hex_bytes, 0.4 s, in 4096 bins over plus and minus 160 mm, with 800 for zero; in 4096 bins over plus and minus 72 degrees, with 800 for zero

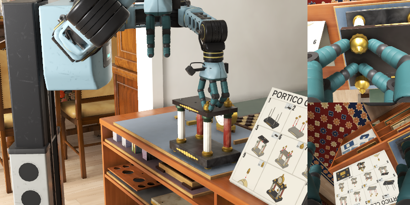R 8 179 1231, 0 100 0, 1 0 100, 112, tips 19 -66 131, 19 66 131, -19 66 131, -19 -66 131. L 171 396 1503, 0 100 0, -42 0 91, 21, tips 19 19 131, 19 -18 131, -19 -7 127, -19 7 127. Base. Camera 603, -1 25 97, 100 2 0

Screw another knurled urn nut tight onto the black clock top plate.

80080080080080080000080080080080080080080080080080080080083688E8007FF7FE3C3B0980085F8048007B48028007438288008BD828800800800
